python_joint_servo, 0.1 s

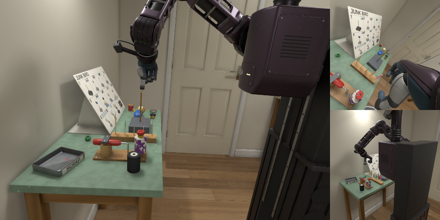R joints 126 -3 -136 100 117 -80 163, 438 -39 263, 0 0 -100, 8 -100 0, 24, tips 13 14 90, 13 65 92, 5 37 62, -8 34 56, -18 32 50. Torso joints 736. Base. Camera 338 602 400, 3 -95 -30, -100 -5 7
arm.servo_j([2.199, -0.058, -2.373, 1.754, 2.035, -1.401, 2.841])
arm.gripper.move(0.024)
arm.move_thumb(0.013, 0.014, 0.090)
arm.move_index(0.013, 0.065, 0.092)
arm.move_middle(0.005, 0.037, 0.062)
arm.move_ring(-0.008, 0.034, 0.056)
arm.move_little(-0.018, 0.032, 0.050)
torso.move(0.736)
base.move(0.000, 0.000, 0.000)

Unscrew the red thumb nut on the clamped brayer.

arm.servo_j([2.202, -0.057, -2.370, 1.753, 2.036, -1.405, 2.839])
arm.move_thumb(0.013, 0.014, 0.091)
torso.move(0.714)
